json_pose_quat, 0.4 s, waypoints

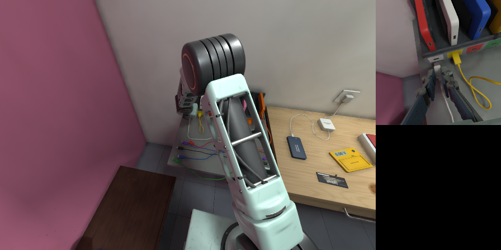R 610 293 58, 58 2 -82, 4 -100 0, 15. Base. Camera -4 154 696, 63 16 -76, 24 -97 0
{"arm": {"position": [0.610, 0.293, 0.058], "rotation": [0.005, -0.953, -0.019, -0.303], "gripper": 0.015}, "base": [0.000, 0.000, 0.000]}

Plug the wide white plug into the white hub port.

{"arm": {"position": [0.618, 0.291, 0.051], "rotation": [0.007, -0.952, -0.018, -0.307], "gripper": 0.007}}
